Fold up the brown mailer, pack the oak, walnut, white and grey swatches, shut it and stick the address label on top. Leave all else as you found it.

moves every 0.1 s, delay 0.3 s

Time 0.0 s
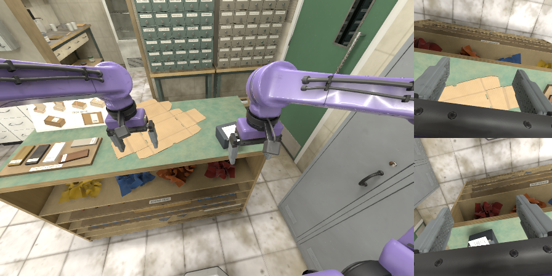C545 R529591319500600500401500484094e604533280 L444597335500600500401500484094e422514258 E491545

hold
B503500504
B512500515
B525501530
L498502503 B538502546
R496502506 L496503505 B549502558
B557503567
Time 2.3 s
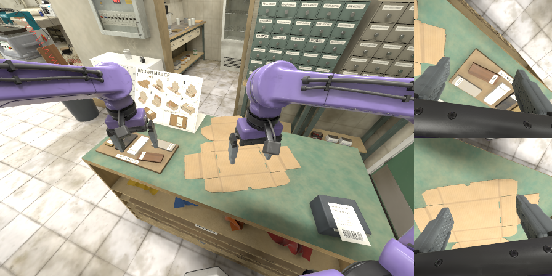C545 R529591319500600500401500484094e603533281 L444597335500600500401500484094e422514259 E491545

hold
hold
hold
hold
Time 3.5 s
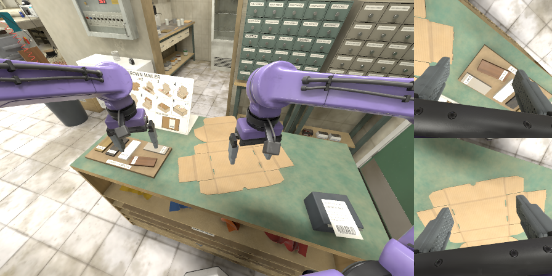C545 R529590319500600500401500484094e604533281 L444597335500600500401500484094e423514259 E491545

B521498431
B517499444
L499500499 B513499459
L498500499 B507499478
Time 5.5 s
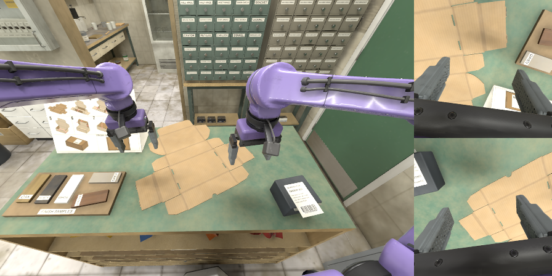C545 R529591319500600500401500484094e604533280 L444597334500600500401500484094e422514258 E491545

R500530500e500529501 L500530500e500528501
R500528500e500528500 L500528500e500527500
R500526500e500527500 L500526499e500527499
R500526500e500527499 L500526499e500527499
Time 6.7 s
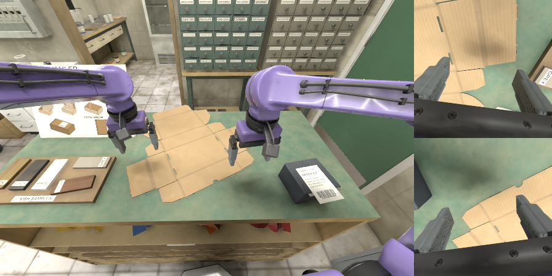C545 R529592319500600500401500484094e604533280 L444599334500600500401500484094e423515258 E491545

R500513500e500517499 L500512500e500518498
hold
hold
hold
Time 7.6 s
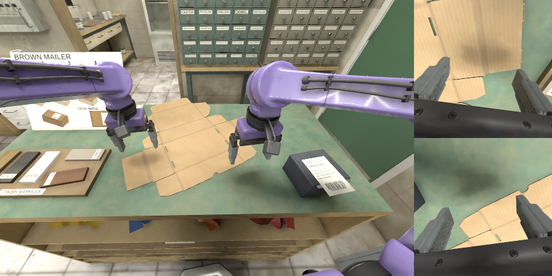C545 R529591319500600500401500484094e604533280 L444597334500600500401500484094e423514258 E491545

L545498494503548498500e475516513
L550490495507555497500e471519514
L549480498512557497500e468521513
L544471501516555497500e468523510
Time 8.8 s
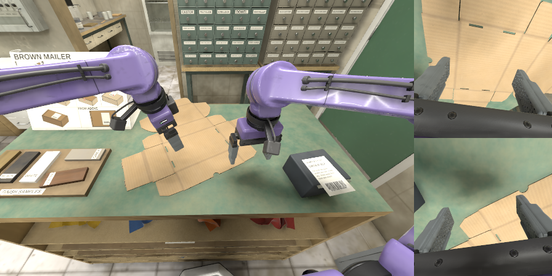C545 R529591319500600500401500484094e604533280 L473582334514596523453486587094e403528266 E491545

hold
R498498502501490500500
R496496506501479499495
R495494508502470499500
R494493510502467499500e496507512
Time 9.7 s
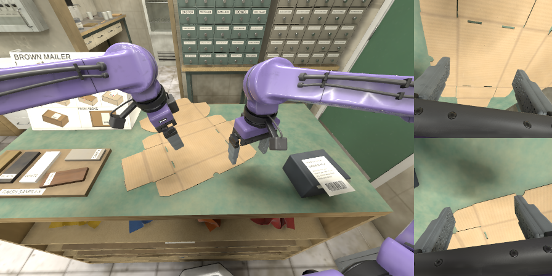C545 R527589321500600502411501454089e602535284 L473582334514596524454485588094e402528266 E491545

R494493509502467499500e496508511
R494494509502466499496e497509511
R494494509502467499500e497510511
R494494510502467499497
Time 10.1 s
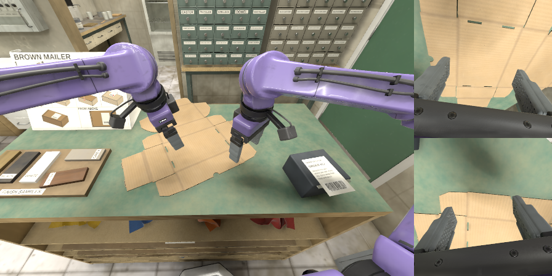C545 R525587324500600504434504425084e601536287 L473582334514596524454485588094e402528266 E491545

R494494509502467499500
R493494509502467499500
R493494509502467499500
R493494510502467499495e496510511
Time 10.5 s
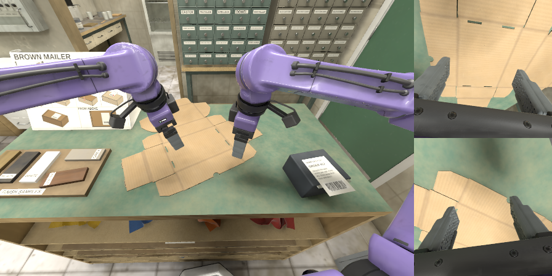C545 R523585327499600506467506406077e600539290 L473582334514596524454485588094e402528266 E491545

R493494510502467499500
R494494509502466499500
R494494509502466499500
R494494508502468499500
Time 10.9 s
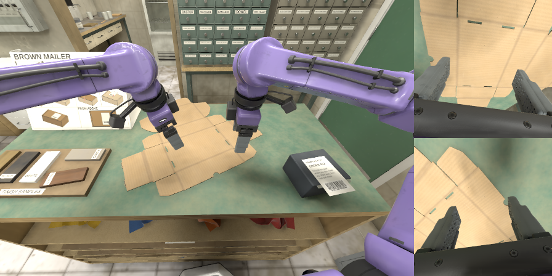C545 R521583330498600508504508400072e598542294 L473581334514596524454485588094e402528266 E491545

R495495506502477500500
R497497503501488500497
R499499501501496500497
hold
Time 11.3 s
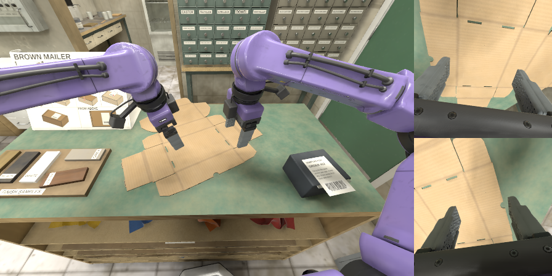C545 R519581333496600509541510409072e596544296 L473582334514596524454485588094e402528266 E491545

hold
hold
hold
hold
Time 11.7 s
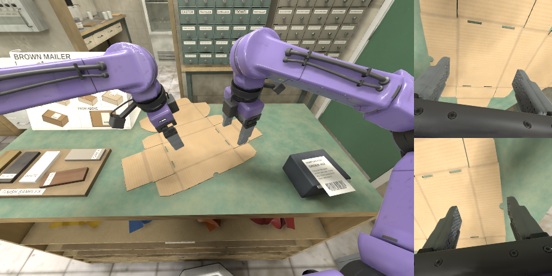C545 R518580334495599510547511412069e596544296 L473582334514596524454485588094e402528266 E491545

R499511499499500500500e501507504 L507508507500500496500
R498521498e502512506 L514517515500500493500
R498531498498500499500 L520526522500501490500
R497534498 L522529525500501489500
R497534497498500499500 L522529524501501489500
R497534496 L522528523501500489497
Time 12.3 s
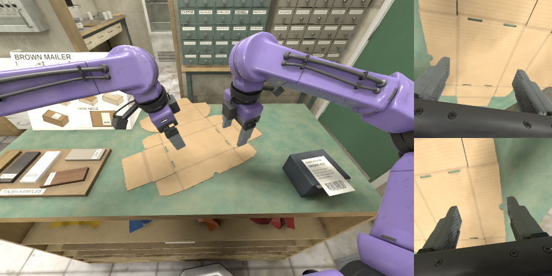C545 R518584334495600509547510412069e597547298 L476585337519595523453488588094e403531269 E491545

R497534496498500499500 L522527523501500489500
R498534497e501516506 L523527524500501489500
R497534497e500516506 L522527525500501489500
R497532497499500500500e500516506 L522528524500501489500
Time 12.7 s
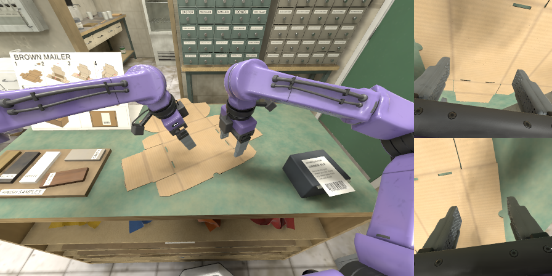C545 R517596333497600507547508412069e597551300 L483594345530593523453493588091e405538276 E491545

R498527498499501500500e499513505 L520526522501500489500
R499522498 L518524519501500490500
R499517499 L512521513
R500513499 L507518508500500496500
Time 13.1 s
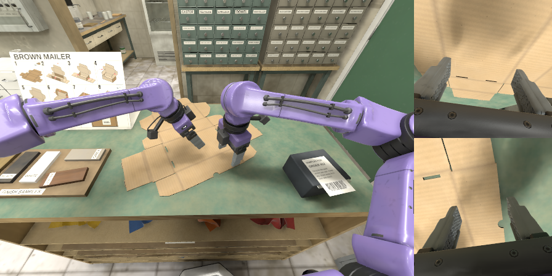C545 R516606332497600505547506412069e597556301 L490603352541588522453499589091e408546283 E491545

R500511500 L503516504
R500509499 L501514501
L501510500e498507502
hold
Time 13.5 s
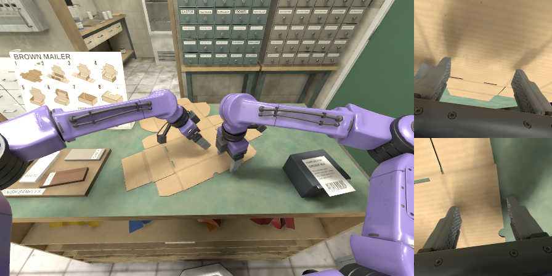C545 R516612331497600505546505411069e597558302 L494610357547585523454502589091e409551286 E491545

hold
hold
hold
R500502501 L500506500
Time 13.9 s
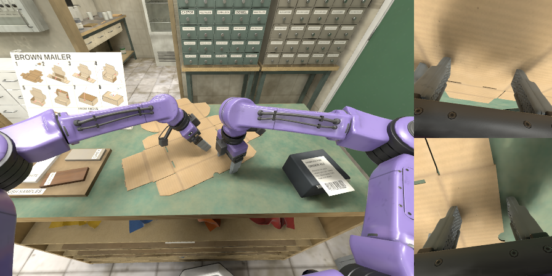C545 R516614332497600505546506411069e597559303 L494612357548585524453501589091e409553286 E491545

R499503502 L500508500
R498503503 L500509500
R497503505 L500510500
R497503507
R496503509500500500500
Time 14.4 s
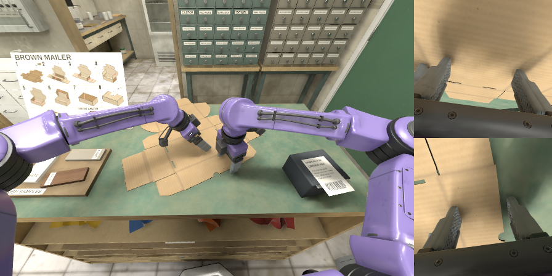C545 R516614332497600505546505411069e597559303 L494612358548584524453501589091e408553287 E491545

R496503510
R496503509
R497503508
hold
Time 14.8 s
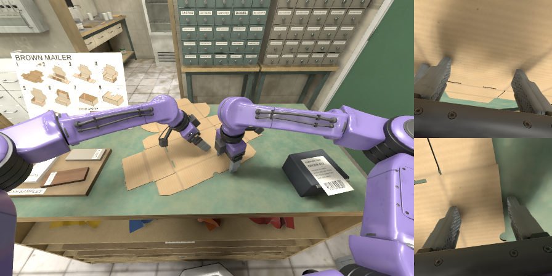C545 R515614333498600504547504412070e595559304 L494612358548584525453500588091e408553287 E491545

hold
hold
R498502505
R497502506
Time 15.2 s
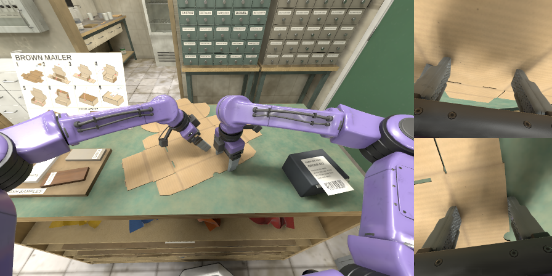C545 R514614334498600503547504412070e594559305 L494612358548584525453500588091e408553287 E491545

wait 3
R498500505
R498498505
R498496505
R498493505
R498491505
R497490505500500500500
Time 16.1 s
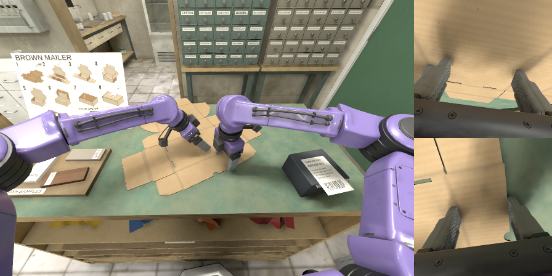C545 R514614334498600504547504412071e594558305 L494612358548584525453500588091e408553287 E491545

R497489506499500499500
R497488506497500499500e493495502
R496488507496500498500e492496503
R496487507496500498500
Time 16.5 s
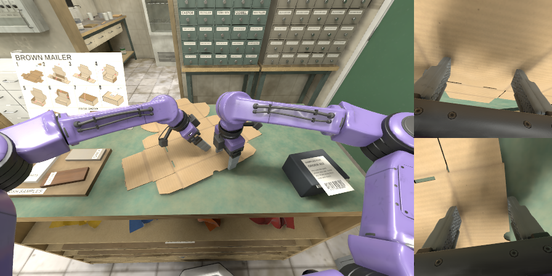C545 R514611335499600503547503412071e594557305 L494612358548584525453500588091e408553287 E491545

R496487508496500498500
R497489507496500498500
hold
R499497504498500499500
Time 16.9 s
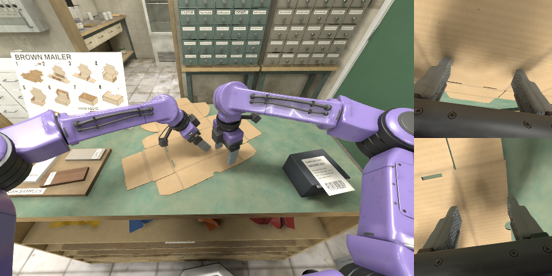C545 R513607336501600498547498412069e591555305 L494612358548584525453500588091e409552287 E491545

hold
hold
hold
hold
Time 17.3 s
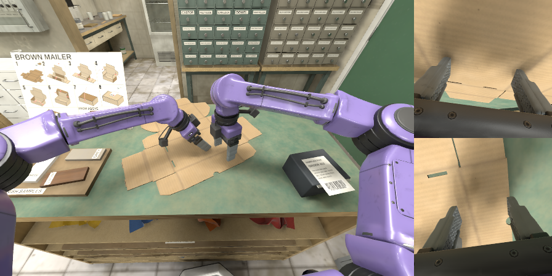C545 R513605337503600496547495412069e589553306 L494612358548584525453500588091e408553287 E491545

hold
R500502502
R500502503
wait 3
R504503494503500502500
R508505487506500504500
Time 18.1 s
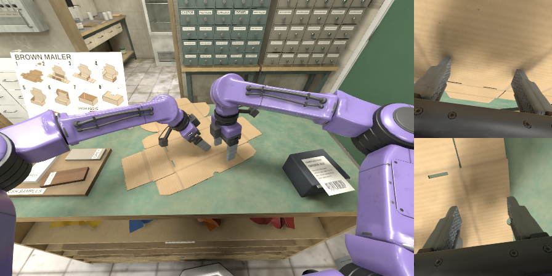C545 R513605338503600496547495412069e588553306 L494612358548584525453500588091e408553287 E491545

R510508484508500504500
R508511486507500504500
R504515492
R502518497
R501521501e503512502
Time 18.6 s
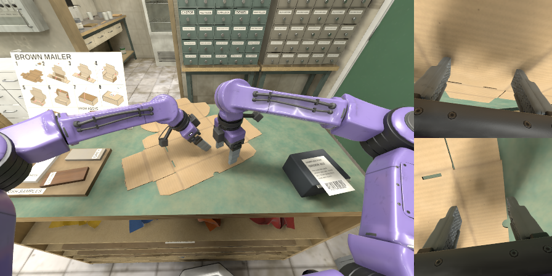C545 R515606334499600502547502412069e595555303 L494612358548584525453500588091e408553287 E491545

R500520502e501511503
R500515502e500510503
hold
hold
